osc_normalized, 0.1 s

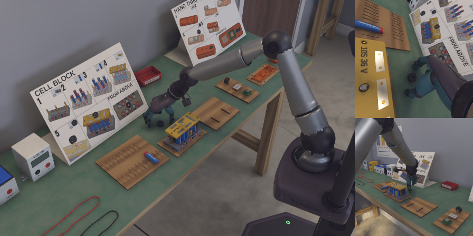R 648 47 16, 0 -1 -100, 81 59 0, 70, tips 15 4 124, 24 89 126, 7 89 125, -10 40 65, -21 39 58. Base. Camera 24 1193 1235, 32 -67 -68, -89 -45 2

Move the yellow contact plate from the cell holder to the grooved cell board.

[-0.006, -0.003, 0.100, 0.000, 0.000, 0.000, -0.46, 0.000, 0.000, 0.000, 0.000, 0.000, 0.000, 0.000, 0.000, 0.000, 0.000, 0.000, 0.000, 0.000, 0.000, 0.000, 0.000, 0.000, 0.000]
